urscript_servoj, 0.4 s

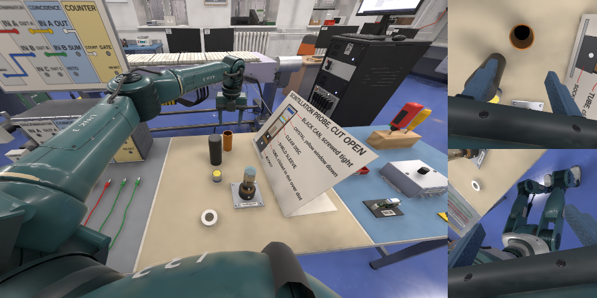R joints 49 102 -29 126 -44 85 -141, 279 -292 274, -2 53 -85, -12 -84 -52, 110. L joints 97 17 -95 49 -87 90 -132, 631 170 176, 7 4 -100, 28 -96 -1, 66. Torso joints 404. Base. Head 18 41. Camera 109 26 499, 72 23 -66, 31 -95 0
servoj([0.8519, 1.7735, -0.5083, 2.2043, -0.7669, 1.4910, -2.4580]) # right
rq_move(0) # right
servoj([1.6852, 0.3029, -1.6539, 0.8576, -1.5251, 1.5631, -2.3091]) # left
rq_move(102) # left
set_torso([0.404])
set_base([0.000, 0.000, 0.0000])
set_head([0.3163, 0.7161])

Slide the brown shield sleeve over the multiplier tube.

servoj([0.8521, 1.7742, -0.5090, 2.2045, -0.7658, 1.4907, -2.4588]) # right
servoj([1.6153, 0.1953, -1.6708, 0.5666, -1.5570, 1.4845, -2.3229]) # left
